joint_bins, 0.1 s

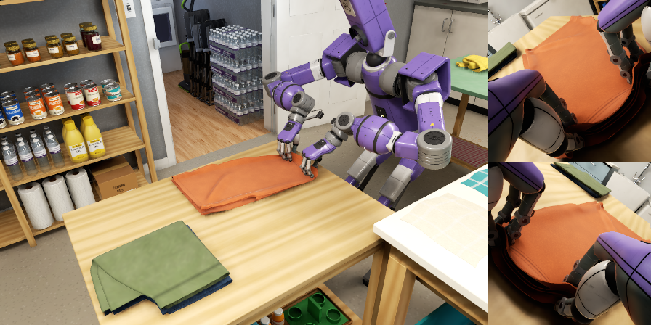R joints 95 46 -78 132 32 -76 72, 468 -56 819, 7 11 -99, 96 26 10, 5, tips 16 31 125, 21 50 125, 4 52 125, -13 48 122. L joints 102 48 -85 132 33 -72 75, 471 61 819, 7 -11 -99, -96 26 -10, 4, tips 17 -33 126, 22 -50 126, 4 -54 125, -13 -48 122. Torso joints 321. Base. Camera 1282 977 1590, -43 -74 -51, -85 53 -5

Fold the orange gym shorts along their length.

130 129 129 129 130 127 128 1 128 128 128 128 128 128 128 128 128 128 128 128 129 128 129 129 130 127 128 0 128 128 128 128 128 128 128 128 128 128 128 128 128 128 128 128
